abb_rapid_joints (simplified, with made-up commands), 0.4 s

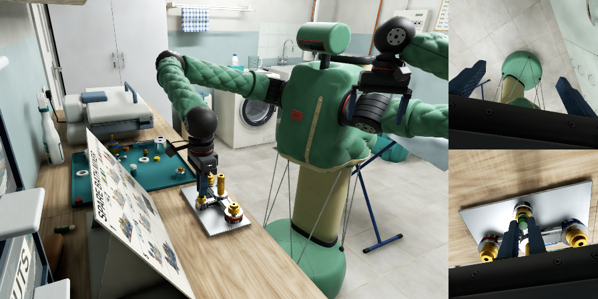R joints 108 20 -106 94 -74 79 -93, 781 61 934, 0 0 -100, -29 -96 0, 14. L joints 131 78 -90 136 -54 110 -85, 416 361 1157, -1 0 -100, 50 -86 0, 110. Torso joints 528. Base. Camera 1227 622 1384, -63 -66 -41, -73 68 2
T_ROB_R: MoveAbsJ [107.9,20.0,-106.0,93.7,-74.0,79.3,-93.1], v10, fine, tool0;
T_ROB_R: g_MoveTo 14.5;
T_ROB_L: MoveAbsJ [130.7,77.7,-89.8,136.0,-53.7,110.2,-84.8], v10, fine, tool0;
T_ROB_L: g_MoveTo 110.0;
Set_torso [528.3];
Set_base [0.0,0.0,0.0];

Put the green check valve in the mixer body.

T_ROB_R: MoveAbsJ [107.6,20.0,-106.1,93.7,-74.2,79.0,-93.1], v20, fine, tool0;
T_ROB_R: g_MoveTo 0.0;
